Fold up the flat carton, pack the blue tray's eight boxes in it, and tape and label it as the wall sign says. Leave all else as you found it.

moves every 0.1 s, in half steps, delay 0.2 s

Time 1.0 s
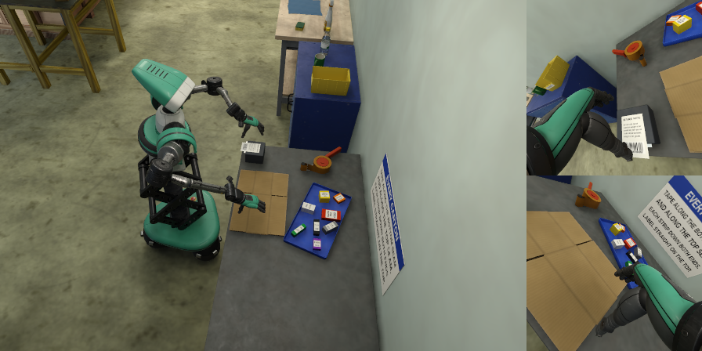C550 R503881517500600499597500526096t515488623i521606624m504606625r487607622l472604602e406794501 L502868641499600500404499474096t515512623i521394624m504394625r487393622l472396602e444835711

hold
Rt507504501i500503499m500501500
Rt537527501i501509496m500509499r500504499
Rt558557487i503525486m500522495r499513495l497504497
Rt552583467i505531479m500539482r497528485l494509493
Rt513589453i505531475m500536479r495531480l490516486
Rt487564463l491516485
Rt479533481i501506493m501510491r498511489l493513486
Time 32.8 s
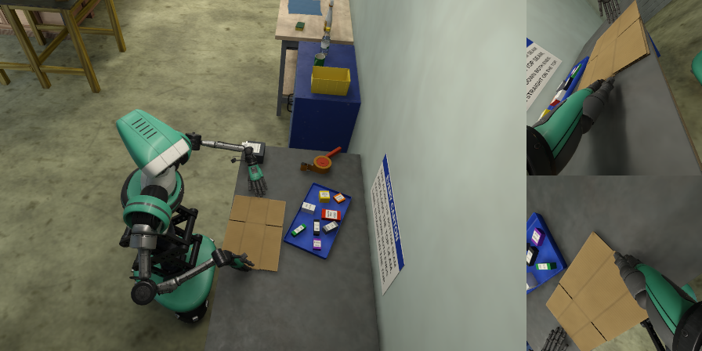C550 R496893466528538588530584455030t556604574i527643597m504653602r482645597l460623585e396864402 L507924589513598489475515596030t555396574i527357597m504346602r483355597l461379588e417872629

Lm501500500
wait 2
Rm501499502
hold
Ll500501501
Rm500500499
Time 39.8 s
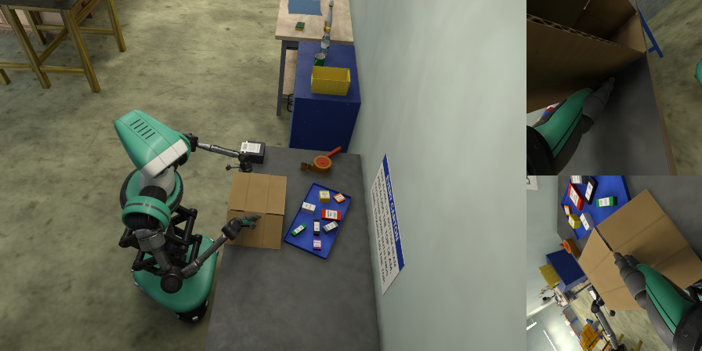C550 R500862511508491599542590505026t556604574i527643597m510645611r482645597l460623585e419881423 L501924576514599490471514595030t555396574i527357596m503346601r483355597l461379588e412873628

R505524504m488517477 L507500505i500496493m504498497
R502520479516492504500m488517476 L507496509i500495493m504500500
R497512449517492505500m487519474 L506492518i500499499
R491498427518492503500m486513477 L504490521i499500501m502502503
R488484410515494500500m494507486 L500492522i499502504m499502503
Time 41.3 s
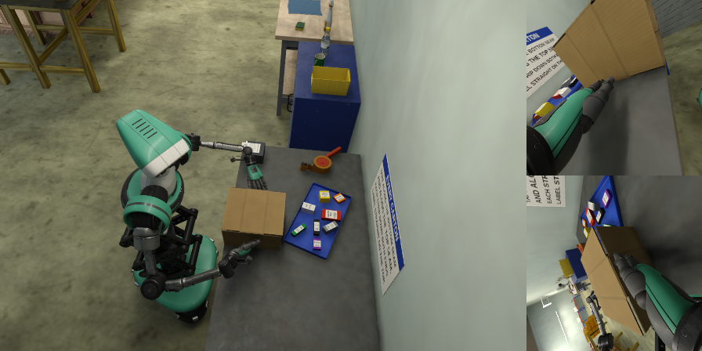C550 R497865473500480598563576516030t556604574i527643597m504653603r482645597l460623585e399881416 L504917580497595469456527586030t555396574i527356597m504347602r483355597l461379588e416873627

R507534479492510462500m500501498 L507478483472482525500
R508534480492508462500m500499500 L507476483472482525500l500501501
R506534481492508462500m500499501 L506476485472484525500l499498497
R506534481492508462500 L508476486472484525500
R507536479492510462500 L507478483472484525500
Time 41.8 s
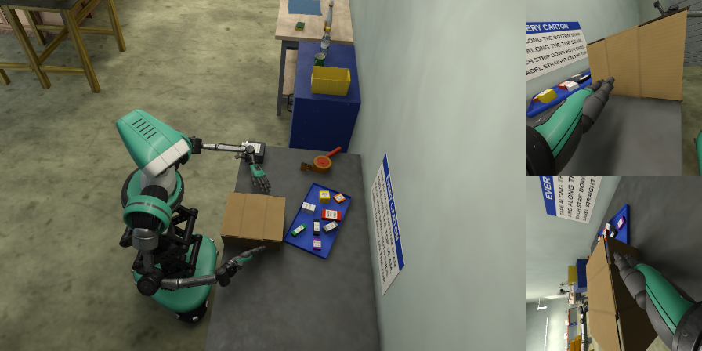C550 R499875467501487599587549505030t556604574i527643597m504654601r482645597l460623585e393886423 L506910575483580443436535568030t555396574i527356597m504347601r483355597l461380589e418876624

R507534479492508462500 L507478483472484525500
R506534481492508462500 L507478483472484525500
R506534481492508462500 L507478483472484525500l500498497
R506534481492510462500 L504480484472484525500
R506532481491508464500 L505478483472484525500e488510493
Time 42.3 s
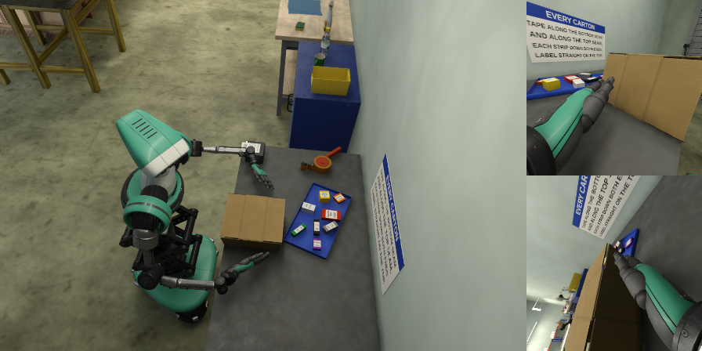C550 R500883463505492600598521497030t556604574i527643597m504654602r482645597l460623585e392892433 L507904570477561425421533551030t555396574i527356597m504347601r483355597l460379588e418879621

R504528484493506469500 L505478483472482525500e485508494
R505520489496504479500 L505480483472482525500
R502510494496504488500 L505480483471484523500
R501504498498502495500 L503480482471484523500
L503478482472484525500
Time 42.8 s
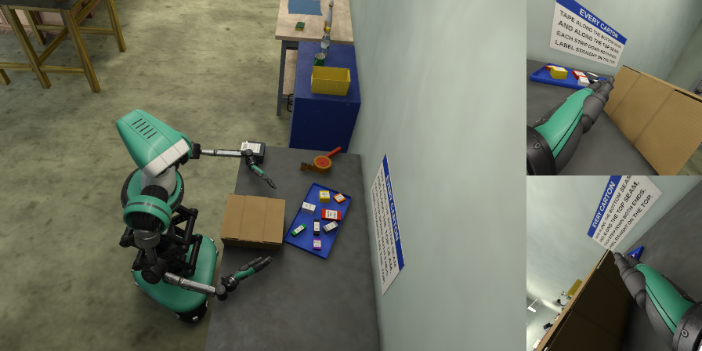C550 R502889459509496600600497491030t556604574i527643597m504654602r482645597l460623585e394894440 L509897566479536409408525531030t555396574i527356597m504347601r483355597l461380588e415882618

L503478482472484525500
L503478482472484525500
L502480484473484523500
L502484486479486519500
L502488490483490515500
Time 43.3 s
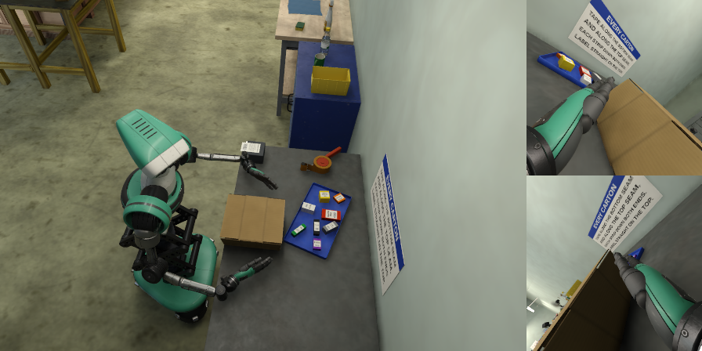C550 R502889459509496600600496491030t556604574i527643597m504654602r482645597l460623585e394894440 L510891561488508401401510513030t555396574i527356597m504347601r483355597l461380588e409885615

L500492494
L501498498497498503500
hold
hold
hold
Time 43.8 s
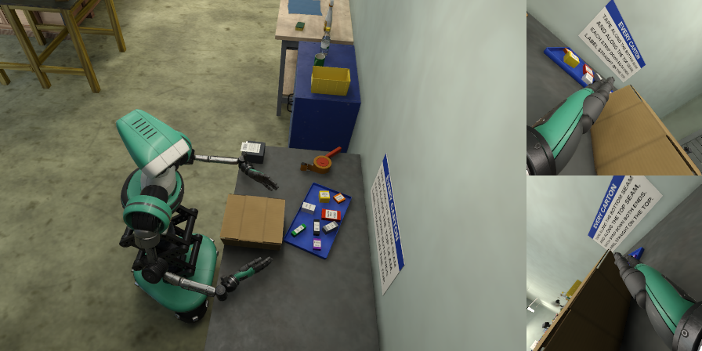C550 R502889459509496600600496491030t556604574i527643597m504654602r482645597l460623585e394894440 L511889559492500400400504508030t555396574i527356597m504347601r483355597l461379588e407886613

hold
hold
L498498499
L497498501
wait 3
Lt504502501i500501501m500500501l500501500
Lt524521509i498504503m500503503r500501501
Lt530553526i496509507m500507505r501504504l502499499
Lt510586538i495511508m500518506r503506504l504496496
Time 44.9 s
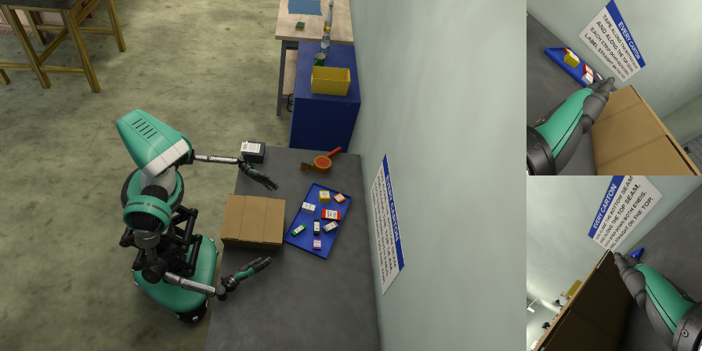C550 R502889459509496600600496491030t556604574i527643597m504654602r482645597l460623585e394894440 L510889559492500400400504508037t568405579i526359599m504348604r483355598l461382591e407886614

Lt466603533i496509506m500518503r504511506l507495495
Lt432593510m500511500r504508503l506495494
Lt445558496m500504499r502504501
Lt466527490m500503500r501503501l502498497
Lt489511493
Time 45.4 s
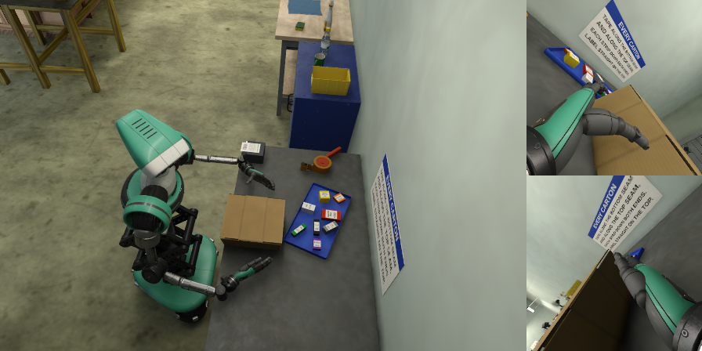C550 R502889459509496600600496491030t556604574i527643597m504654602r482645597l460623585e394894440 L510889559492500400400504508096t526526614i521370607m504367608r487367604l468377586e407886614

hold
Rt501500500i500499501 Lt497502496r500501500
Rt516486508i499493508m500495505r500499502 Lt499500498
Rt522459526i497481518m500483514r501491509l502498503 Lt500500499
Rt506429543i495471523m500466521r503479517l505494507
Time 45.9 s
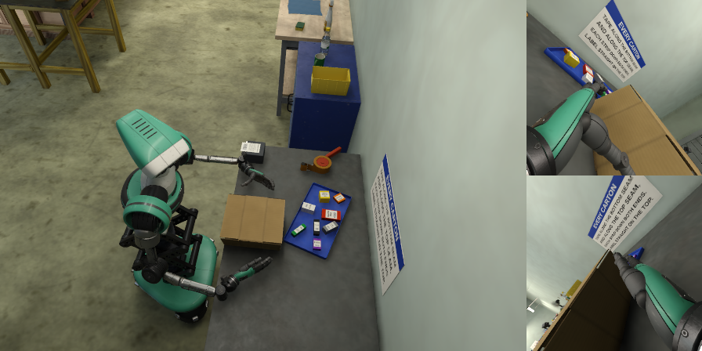C550 R502889459509496600600496491031t559602576i526642599m504653602r482645597l460623585e394894440 L510889559492500400400504508096t514536606i521370607m504370608r487369605l470377586e407886614

Rt467410544i496471519m499465518r504472519l509488512
Rt444420527i497479511m499469510r504478513l509487512
Rr502483508
Rt475475498m500492501r501489504
Rt487491497l502495503
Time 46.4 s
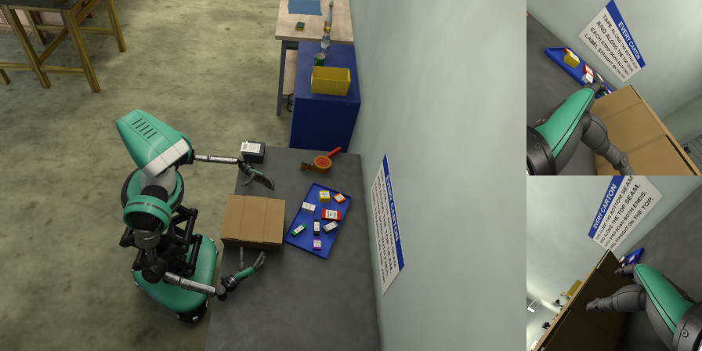C550 R502889459509496600600496491096t525494625i521606624m504607625r487612620l470608599e394894440 L510889559492500400400504508096t515536606i521370607m504370608r487369604l470377586e407886614

hold
R497500501t495500500i500499501m500499500r500498500l502497502 L501502503t500496504i500505504m500504504r500505504l501505506
R495502507498502499500l501497502 L503504508500502500500t500490509i500511509m500510509r500510509l502510510
R495504513497504501500r500499500 L505508513t500489509i500512510m500512510r500512510l501512511
R492504518496506500500l500499501 L506510516500502500500t500490507i500512509m500513509r500512509l501512509
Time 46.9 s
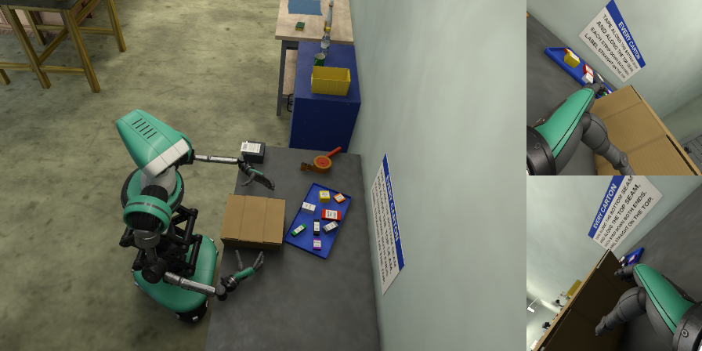C550 R501889460509496599599496491096t515489623i521605624m504606625r487606621l472604602e393895440 L510889560492500400400504508096t515533610i521374610m504373612r488373608l471382592e407886614

R492502520496506500500l500501500 L505508515500502500500t500493504i500513508m500513508r500513508l500509507
R490504518496506500500 Lt500495503i500513508m500513507r500513507
R493502512497504501500 L501500503t500496502i500507504m500505503r500505503
Lt500495503i500505503m500505502r500505502
R499500502 Lt500493504
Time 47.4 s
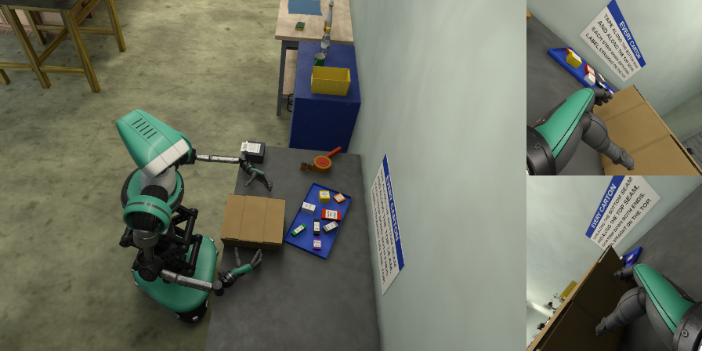C550 R499891464514500599599497486096t515489623i521603625m504606625r487606621l472603603e388895443 L512891563490500400401504510096t515520619i521393623m504392624r488391621l472396602e409886614

Rl500501499 Li500501500m500501500
Lt500488503i500509503m500506501
Lt500498501i500501500m500501500
Lt500492502i500502501m500503501
R500500504 L500500496t500503500i500497499m500498500
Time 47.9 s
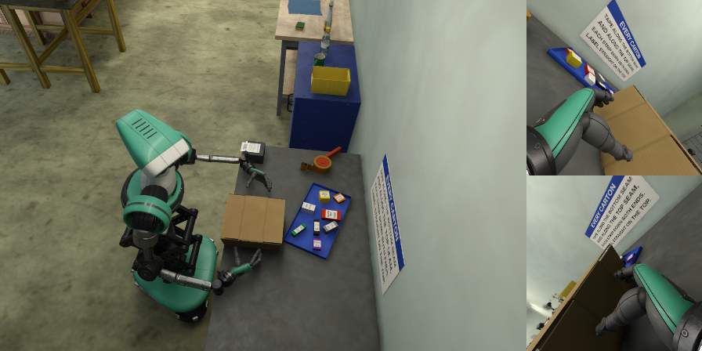C550 R500891464514500599599497486096t515489623i521603625m504606625r487606621l473601604e388895443 L512891563490500400401504510096t515509623i521398626m504397625r488394621l472396602e409886614

R503500519 L499500487t500501500
R505498535 L497498477
R505498550 L494498467
R505498554 L495500465
R505500545 L496500472
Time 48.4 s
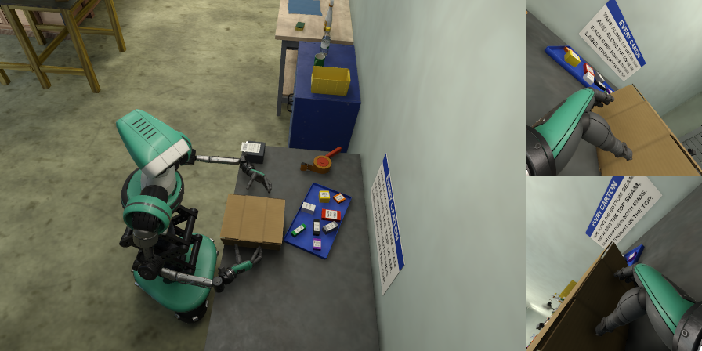C550 R500891470514500599599497486096t515489623i521603625m504606625r487606621l473600604e388896445 L511891559490500400401504510096t515511623i521396625m504395625r488394621l472396602e408887612

R504500528 L498498484
R501500513 L499498491
R500500506t498500500 L500500496
R500500506 L499500493
R501500509 L499500493
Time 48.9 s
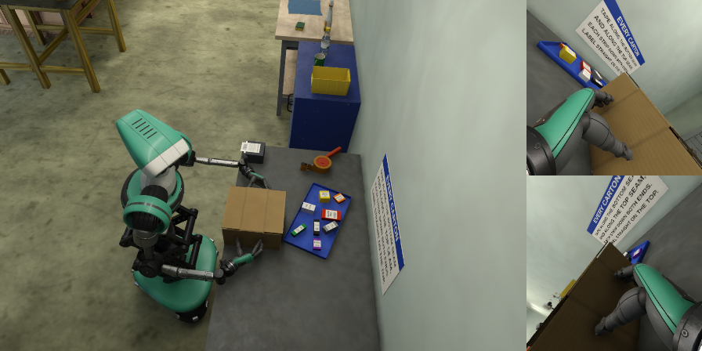C550 R501891477514500599599497486096t516488623i521603625m504606625r487606621l473600604e388896448 L511891554490500400401504510096t515511623i521396625m504395625r488394621l472396602e408888611

R501500509t497500500 L499500491
R501500509 L499500493
R501500507 L499498493
R501500507 L499498493
R501500507 L499498491
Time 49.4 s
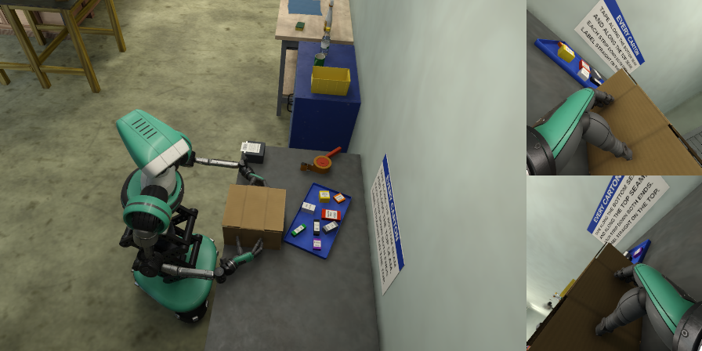C550 R501891479514500599599497486096t515488623i521603625m504606625r487606621l473600604e387897449 L510891552490500400401504510096t515511623i521396625m504395625r488394621l472396602e408888611

R501500509t498501500
L499500493
hold
Lm500500501
hold
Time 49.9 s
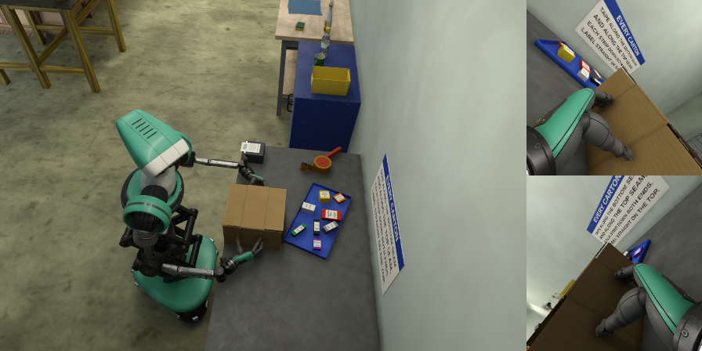C550 R501891480515500599599497485096t515488623i521603625m504606625r487606621l473600604e387897449 L510891552491500400400504509096t515511623i521396625m504395625r488394621l472396602e408888611

R501496507500500500500t498502500m501500500 L497496492499502502500m499500501
R501488507500500504500t498503501 L498488490500502506500
R502476510502500512500 L499476491501502513500t501500500
R502458510503500523500m501499501 L499458491502502522500
R502444510505498530500 L499446491502502531500t503501500
R502440510505498535500 L499440491504502536500t504501500m500502500
R504444510506498537500t501503500 L499444491505502539500
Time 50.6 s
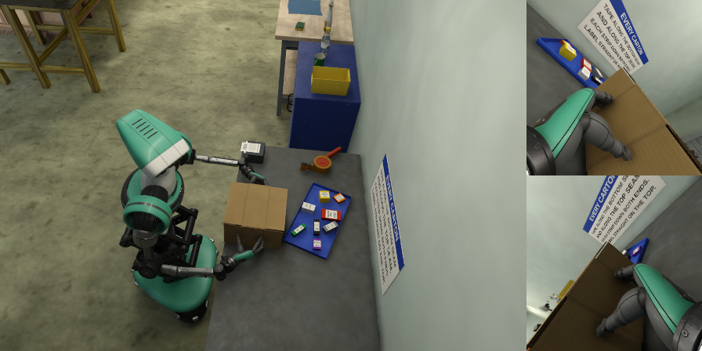C550 R502885480515501599598509485096t513488623i521603625m504606625r487606621l473600604e387895443 L511885552491500400401492509096t513511623i521396625m504393625r488394621l472396602e409883619

R504450510506498537500 L500448489503500540500
R504456510506498537500 L500456489503500540500t504500500
R504464510505498539500m501497501 L498464490503502540500
R505470509505498539500 L498468490503502540500m500502501
R505476509505498539500t500502501m501495502 L498474490503500540500
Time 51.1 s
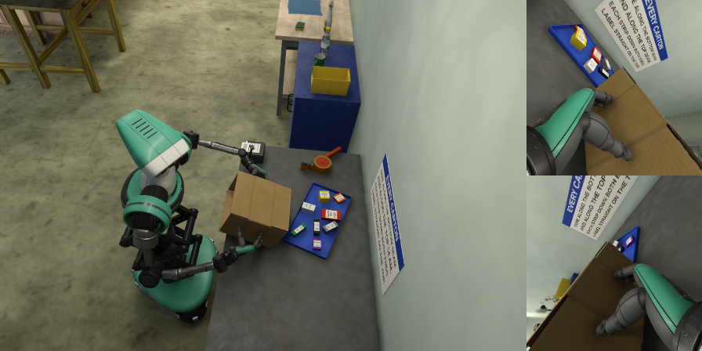C550 R503873480515502599590541486096t515489623i521603625m504608625r487606621l473600604e394891431 L512873551492502400409460507096t515511623i521396625m504394625r488394621l472396602e415865634

R505480509505498539500t500503501 L498478490503500540500
R504484510505496539500t500504501m500494502 L496484490503502540500t503501499m500504502
R504488510505496539500 L496488490503502540500
R504492510505498539500m500494501 L498492490503502540500t502501499m500505502
R504498510505498539500 L498496490502500542500t502501500
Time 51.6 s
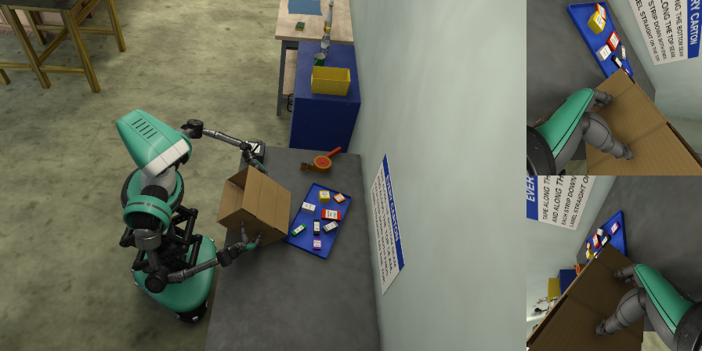C550 R505868479513503599569572489096t515489623i521603625m504607625r487606621l473601604e404886424 L512868551492503400430429504096t516510623i521396625m504392625r488394621l472396602e422853639

R505502509506498537500m501493501 L496500490502500542500t502499500m500506502
R504506510505496539500 L496506490502502542500t503497501m500507502
R502510510505498539500m501493501 L496510490501502539500t500498501i500502501m500505501
R502514510505498539500 L496512490501502539500t499490503i500507502m500507501
R502518510505498539500m501492501 L496516488500502541500t499481503i500512503m500509501
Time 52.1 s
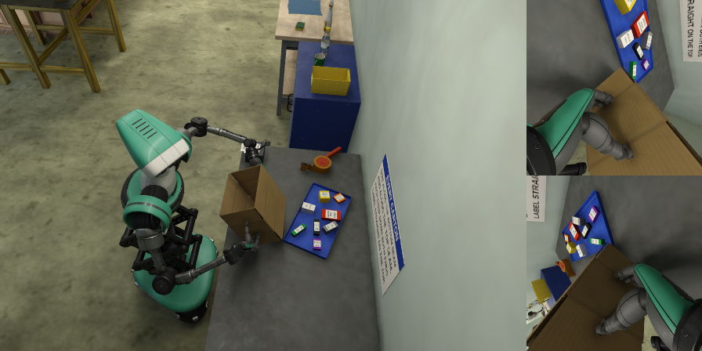C550 R506869479511503599541591493096t516490623i521603625m504607625r487606621l473601604e414882422 L512869552492504400458409500096t517509623i521396625m504391625r488394621l472396602e429852637

R501520509503498538500 L496518488501502539500t499480503m500510502
R501522509504498536500 L496522488502500538500t500485503i500505501m500509501
R501518509504500532500t501503500 L496520490501500533500t500492502i500507500m500510501r500511500l500508504
R500514511503500523500 L498516490501502524500t500496501i500505500m500509501
R500508511503500514500 L498508490500502515500t500499501i500504500m500508501
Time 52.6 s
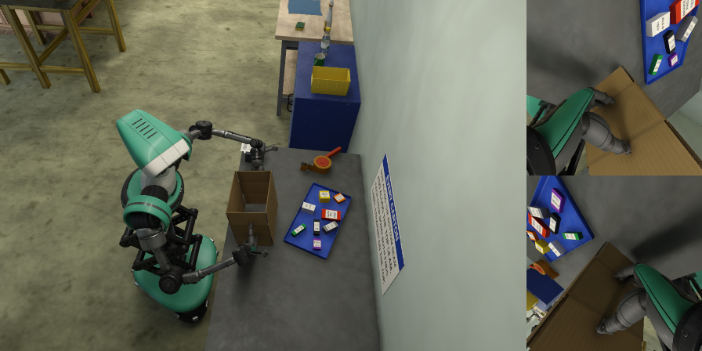C550 R506874479509503600512599496096t514491623i521603625m504605625r487606621l473601604e420879422 L512874552492504400487401498091t515503625i521401626m504393625r488394621l472396603e435855633

R500504511501498507500 L496502490t501500500i500502500m500506501
Rt501503501 Lt500501500
Lt500501500i500501500
R498498510500500500500 Lt500501500m500505501
Rm499497501 Lt500501500i500499500
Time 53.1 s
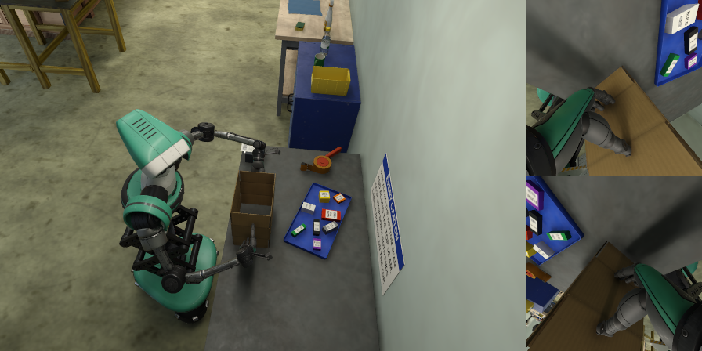C550 R506876479509503600503600497096t515490623i521603625m505603625r487606621l473601604e421879422 L512876552491504400496400496093t515507625i521403625m504395625r488405621l472404606e437855632

Lt500501500
Rt501504501 Lt500501500m500504501
Rt501503501m499498502 Lt500502500
B500495500
Rm499499501 B500487500
L497496486 B500476500
Rm500499500 B500466500
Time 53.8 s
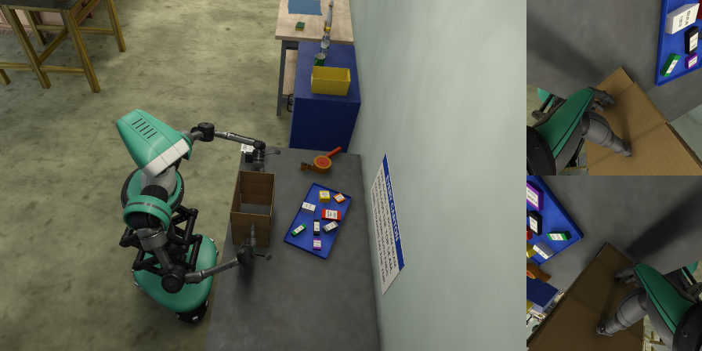C550 R506875478509504600503600496096t515490623i521603625m504604626r487606621l473602604e421879420 L512876551491504400496400496094t515507624i521402625m504395625r488405621l472404606e437855630

Rt502502500m500500501 B500457500
Rm500500501 B501450500
Rm500501500 B501443500
Rt502502501 B501438500
Rt501502501 B500435500
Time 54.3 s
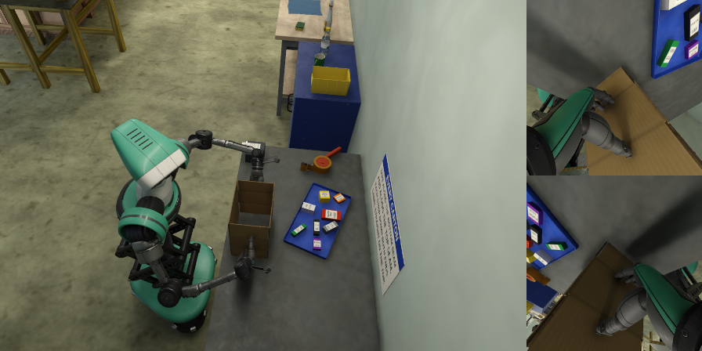C550 R504875455509503600504600496096t515491623i521603625m504605626r487606621l473602604e419879398 L510876528491504400496400496094t515507624i521402625m504395625r488405621l472404606e435855607

Rm499500500 B500434500
B500434500
Rm499501500 B501436500
B501440500
B501445500
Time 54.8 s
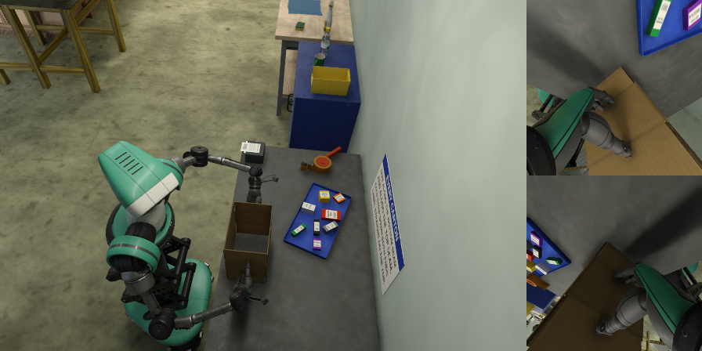C550 R501875421509503600504600497096t515491623i521603625m504604625r487606621l473602603e416879365 L507876494491504400496400496094t515507624i521402625m504395625r488405621l472404606e432855574

Rm499501500 B500452500
L497496492496500500500 B500460500
Rm499502500 B500470500
B500480500
B500490500
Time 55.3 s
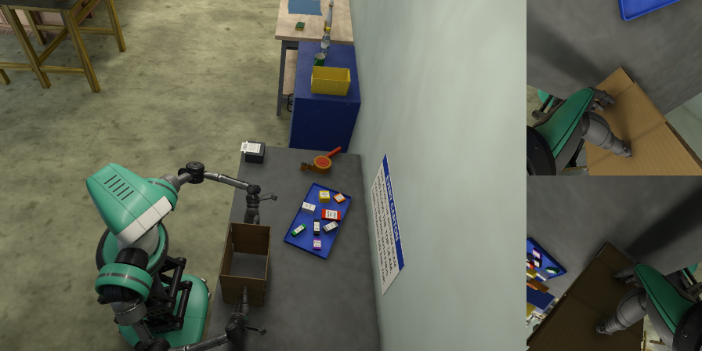C550 R499876399509502600504600497096t515491623i521603625m504605625r487606621l472602603e414879342 L505876472491504400496400496094t515507624i521402625m504395625r488405621l472404606e430855551

hold
hold
hold
Rm500502500
Rt502501500
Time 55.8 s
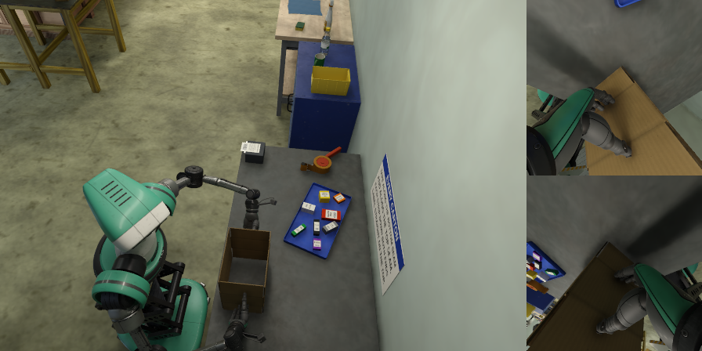C550 R499875396509503600504600497096t515492623i521603625m504605625r487606621l472602603e414879339 L505876469491504400496400496094t515507624i521402625m504395625r488405621l472404606e429855549

hold
hold
hold
hold
Rt501501500
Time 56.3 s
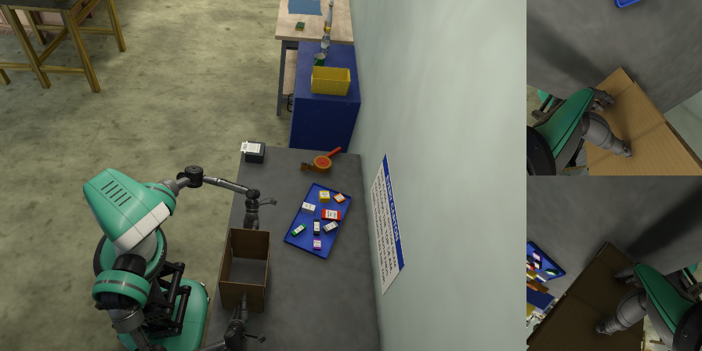C550 R499875396509503600504600497096t516491623i521603625m504606625r487606621l472602603e414879339 L505876469491504400496400496094t515507624i521402625m504395625r488405621l472404606e429855549

R500504511m499500501 L498500488
R500508511 L498504490
R498512510 L498508490
R498510510 L496508488
R500498500500500500500t500502501 L500498500500500500500
R500496500
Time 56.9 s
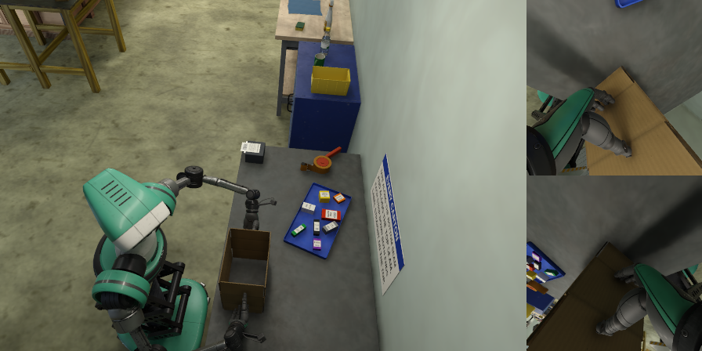C550 R499877396509503600504600497096t517490623i521603625m504605626r487606621l472602603e413879339 L505878469491504400496400496094t515508624i521402626m504396625r488405621l472404606e429856549

Rt499503501m500501500
Rm501500499
Rt499502500 Lm500502500
Rt499502500
hold
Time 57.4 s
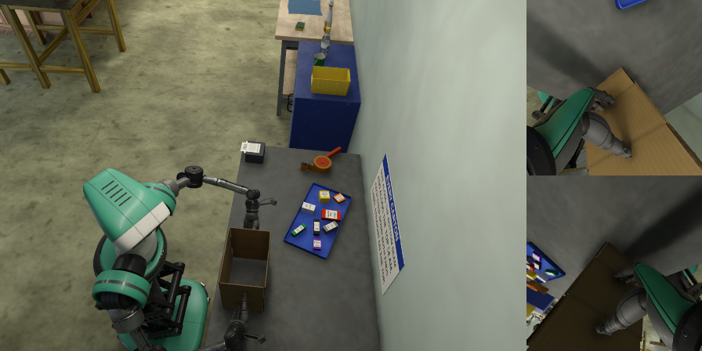C550 R499877396509502600504600497096t516491623i521603625m504606625r487606621l472602603e413879339 L505877469491505400496400496094t514508624i521402626m504396625r488405621l472404606e429856549

R498500490 L499498508
R497500475m500499500 L501498524
R496488457t499501500 L503488545t501499500i500498500r500497500l500498499
R495468444t500497500 L505472556t501503499i500494499m500497500r500490500l500493497
R495444450t500496500 L504446552i500494499r500490500
R497424466 L504424536t500503499
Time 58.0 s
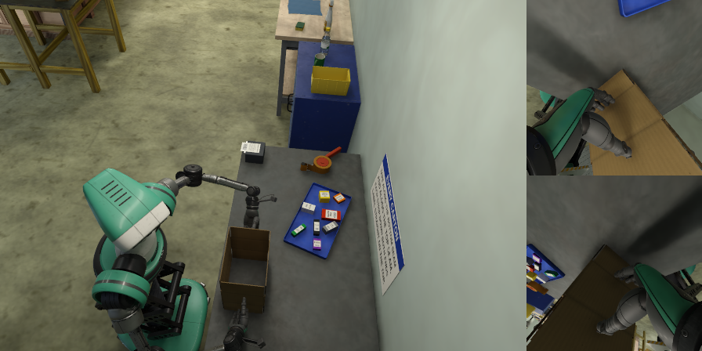C550 R498873387509503600503600497096t515491623i521603625m504605625r487606621l472602603e413877336 L506873478491504400496400496096t515509624i521398625m504397625r488399622l472400605e428853551

R498436484498498480500 L501436518498502480500l500498499
R500468494495498450500 L501468509495502450500
R498494499493498423500 L498496504492502425500
R497498501493498408500 L497500503490502409500
R497498501492498401500 L497500501492502401500
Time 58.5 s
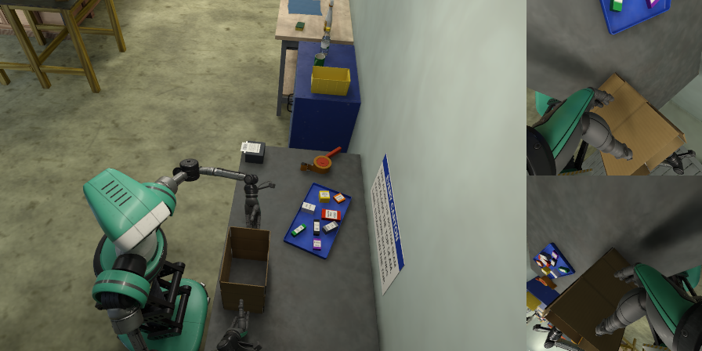C550 R498863384509503600533594494096t515489623i521603625m504605625r487606621l472602603e409877334 L506864482491504400467405499096t515511623i521395624m504395625r488395621l472396603e421848556

R500498500492498401500 L500500500490500398500
R500500500490498398500 L502502501490500398500
R500500500491498397500e458552580 L500504504490500398500e448632443
R500500500491498403500 L498504504491500403500
R501500498492498414500 L500504500491500414500
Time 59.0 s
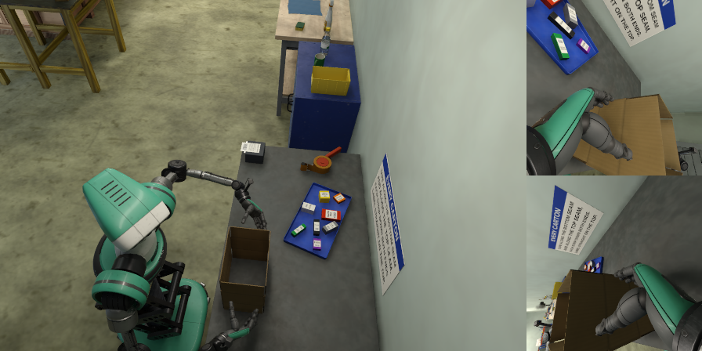C550 R498863384509503600594534491096t515489623i521603625m504605625r487606621l472602603e393890347 L506863481492503400406465507096t515511623i521395624m504395625r488395621l472396603e405861554

R501500498493500439500 L500504496493502439500
R500502500498500469500 L500502496498502469500
hold
hold
R499498502500500500500
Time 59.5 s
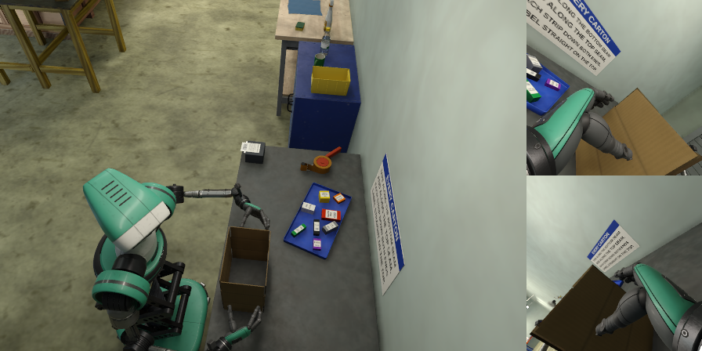C550 R498863384509502600599489491096t515489623i521603625m504605625r487606621l472602603e393894358 L506863482492502400401511508096t515511623i521395624m504395625r488395621l472396603e403880539

hold
hold
Rt515507502i501506498m500503500
Rt546537497i502517492m500513498r499508498l498503498
Rt560568480i504532480m500528492r498517494l496505497
Rt541589460i505532477m500537484r496530484l492513490
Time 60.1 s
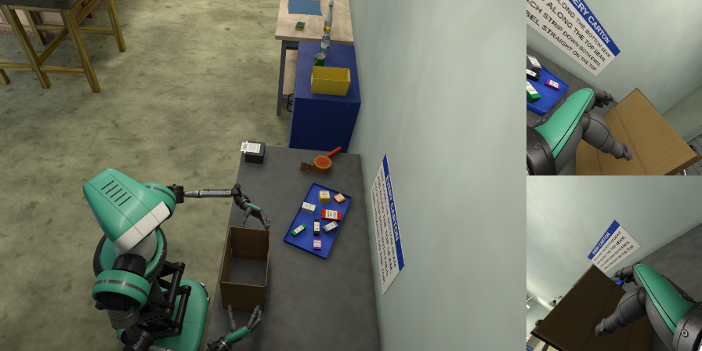C550 R498863384509502600599489491096t523492624i521606624m504607625r487606621l472602603e393894358 L506864482492502400401510508096t515511623i521395624m504395625r488395621l472396603e403880539

Rt500583454i504525479m500534480r496527483l490518484
Rm500518487
Rt480526484m500508493r499509491l495509491
Rt490509494i501505494m500504496r499506494l497504495
Rt494504498i501504496l498503497 L500498500
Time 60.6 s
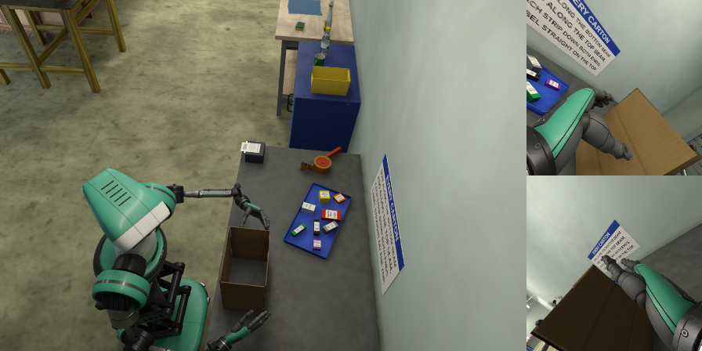C550 R498863384509502600599489491032t563598578i526639602m504650605r483640603l463618591e393894358 L506864482492502400401510508096t515511623i521395624m504395625r488395621l472396603e403880539

R498492499t497501500l499501499e502492501 L500492500e500498496
R498478499i500503496r500501498e501480498 L498478499e500494485
R498464499i500503496r500502498l500501499e499464497 L498464499e499486476
R498454499t500500499i500501498e498452495 L498454499e500476474
R498446499i500499500r500502498l500500499e499448493 L498446499e503466477
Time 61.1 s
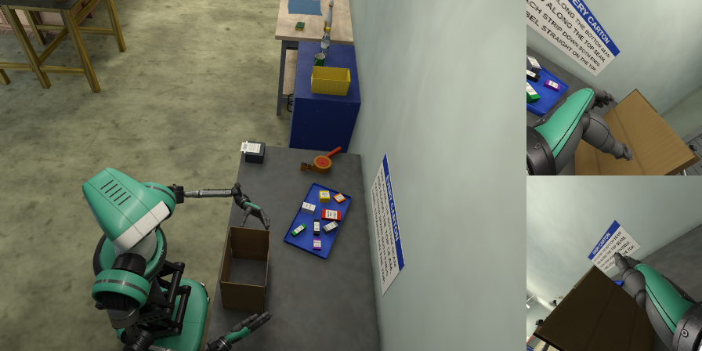C550 R498860384509502600599489491030t555603575i527643598m504654602r482645598l461621588e393891358 L506861482492502400401510508096t515511623i521395624m504395625r488395621l472396603e403879536

R500446500498500499500i500499501l500500499e500448494 L500444500e503464482
R500452500t500501500l500501498e499450497 L500452500e502464486
R500456500t499501500r500500499e498452499 L500456500e499462487
R500458500t500501500e497452501 L500458500e499460487
R500458500l500501499e497452501 L500456500e501460487
